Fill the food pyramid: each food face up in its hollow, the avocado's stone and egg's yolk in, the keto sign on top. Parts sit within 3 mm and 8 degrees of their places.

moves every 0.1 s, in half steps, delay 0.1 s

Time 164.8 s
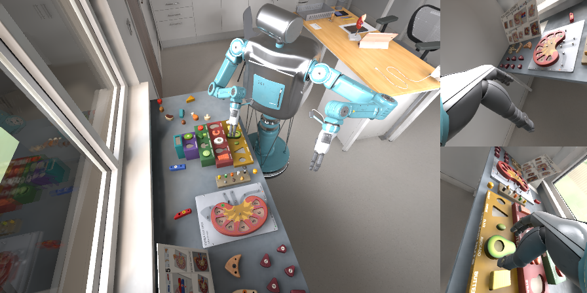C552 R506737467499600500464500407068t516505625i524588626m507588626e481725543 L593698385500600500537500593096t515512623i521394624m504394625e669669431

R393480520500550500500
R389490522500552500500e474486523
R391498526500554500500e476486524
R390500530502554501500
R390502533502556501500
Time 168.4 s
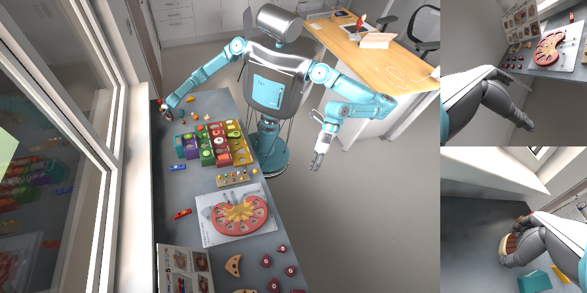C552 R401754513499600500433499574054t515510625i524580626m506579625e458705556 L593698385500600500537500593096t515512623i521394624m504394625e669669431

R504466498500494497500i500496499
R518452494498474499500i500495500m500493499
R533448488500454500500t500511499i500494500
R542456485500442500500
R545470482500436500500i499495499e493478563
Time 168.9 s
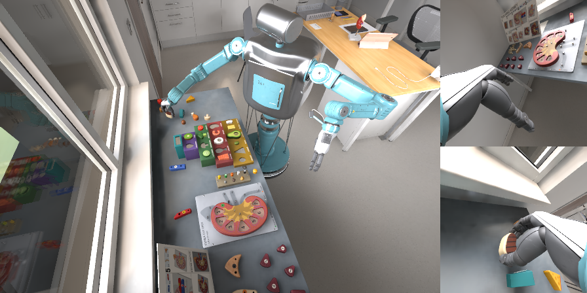C552 R406743511500600500417500556052t515512625i524580626m506578626e457702565 L593698385500600500537500593096t515512623i521394624m504394625e669669431

R545478482500434500500
R546482483500436497500
R546484483500436497500
R545486482498434499500
R545490482498434499500
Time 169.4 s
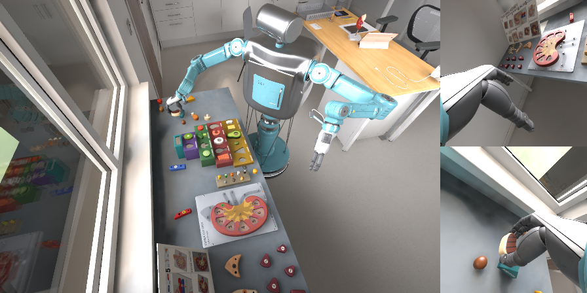C552 R418738506500600500400500498052t515512625i524580625m506578626e456695580 L593698385500600500537500593096t515512623i521394624m504394625e669669431

R546490483500436500500
R545490485500436500500
R545490482498436499500
R545492482498436499500
R545492482498436499500
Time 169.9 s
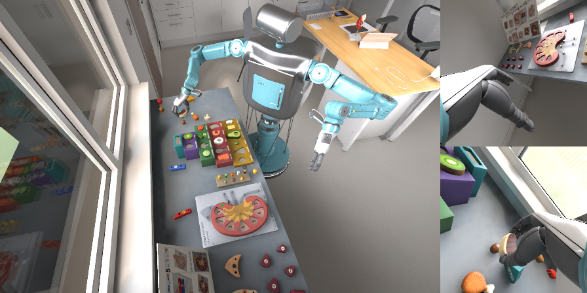C552 R431735501500600500419500441052t515512625i524580625m506578626e456684590 L593698385500600500537500593096t515512623i521394624m504394625e669669431

R544490483498434499500
R544492483500434500500
R545492482500436500500
R545492482501436498500
R544490483500436500500
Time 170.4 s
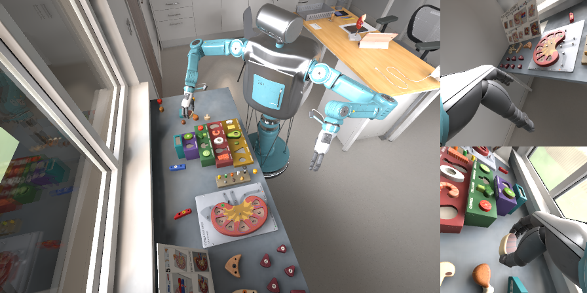C552 R443733497500600500467500406052t515512625i524580625m506578626e455679592 L593698385500600500537500593096t515512623i521394624m504394625e669669431

R546490483498434499500
R546492483498434499500
R545492482500434500500
R545492482500434500500
R545492482500434500500
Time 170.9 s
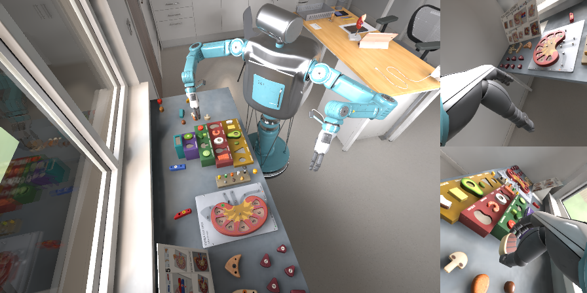C552 R455731492500600500527500404052t515512625i524580625m506578626e454686584 L593698385500600500537500593096t515512623i521394624m504394625e669669431

R545494482500434500500
R546496483500434500500
R546498483500436500500
R545500482500436500500
R545504482500436500500
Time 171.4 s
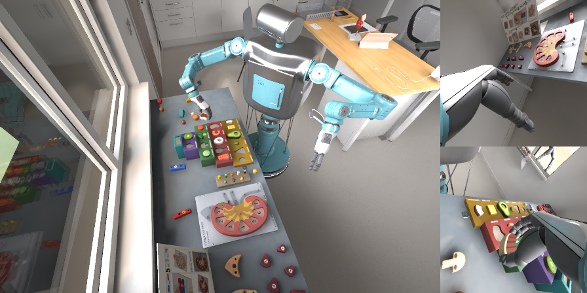C552 R468729487501600500577499436052t515512625i524580625m506578626e453695568 L593698385500600500537500593096t515512623i521394624m504394625e669669431

R546512483500436500500
R544528483500440500500
R537542486500448500500
R522546492499468502500
R507540498499488502500
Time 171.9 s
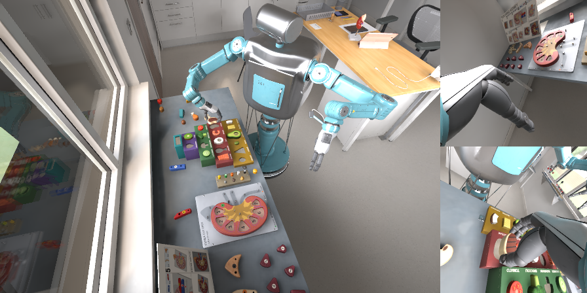C552 R479736483501600500599499485052t515512625i524580625m506578626e455701552 L593698385500600500537500593096t515512623i521394624m504394625e669669431

R502524501
hold
hold
hold
hold
R497504500
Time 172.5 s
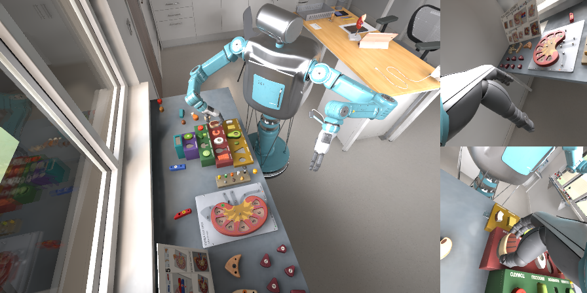C552 R479740483500600499599500487052t515512625i524580625m506578626e456702552 L593698385500600500537500593096t515512623i521394624m504394625e669669431

R497508500
R497510500
R500508500
R500508500
R500508500
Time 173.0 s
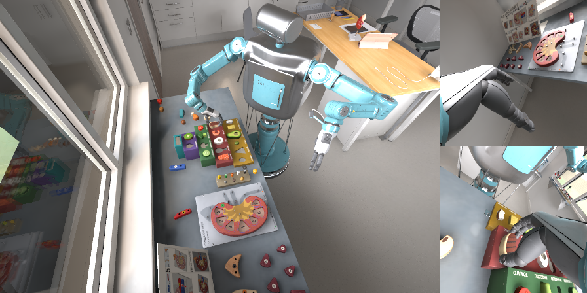C552 R479743483500600500599500487052t515512625i524580625m506578626e456702552 L593698385500600500537500593096t515512623i521394624m504394625e669669431

R500508500
R500508500
R500506500
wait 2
R500504500t499506500i500498500m500496499
Rt500501500i500500501m500500501
